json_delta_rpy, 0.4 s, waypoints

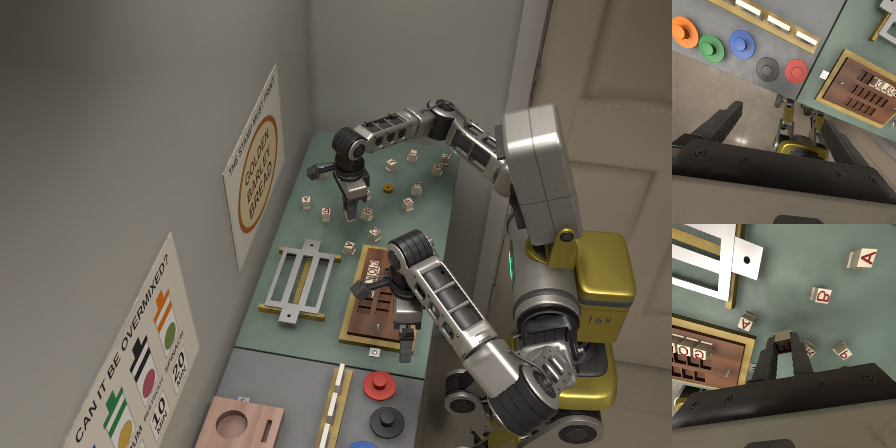R 468 -234 80, 0 -1 -100, 42 -91 1, 19. L 325 229 242, 0 0 -100, 7 -100 0, 110. Base. Camera 345 1084 1382, 8 -70 -71, -99 -10 -2

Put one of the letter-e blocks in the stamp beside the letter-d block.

{"right": {"position": {"x": -27.5, "y": 111.0, "z": 0.2}, "rotation": {"roll": 0.3, "pitch": -0.1, "yaw": 28.2}, "grip": 0.00}, "left": {"position": {"x": -0.1, "y": -0.1, "z": 0.2}}}
